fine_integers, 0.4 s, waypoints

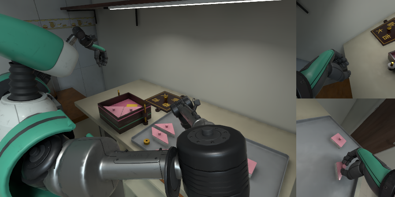R 491 -335 43, 0 0 -100, 22 -98 0, 16, tips 15 32 124, 24 63 125, 6 63 125, -10 40 66, -21 39 60. L 529 430 245, 1 -1 -100, -98 -18 -1, 18, tips 15 -30 124, 21 -63 125, 4 -63 125, -12 -64 121, -28 -65 109. Base. Camera 37 -533 529, 59 66 -46, 73 -68 -3
49065,-33465,4311,-31207,-3509,20,1615,1516,3162,12441,2384,6267,12517,645,6287,12484,-1013,3995,6607,-2105,3884,5971,52855,42976,24482,24115,-20132,130,1825,1522,-2996,12437,2135,-6308,12529,404,-6335,12520,-1216,-6388,12136,-2755,-6533,10930,0,0,0

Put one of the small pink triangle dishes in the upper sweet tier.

49100,-33369,4151,-31207,-3506,5,335,1520,3904,12449,2387,5539,12523,645,5655,12490,-1024,4062,6510,-2107,3897,5947,52852,42993,24481,24115,-20131,132,1826,1499,-2922,12397,2137,-6293,12524,406,-6336,12524,-1214,-6329,12139,-2757,-6497,10932,-4,3,1
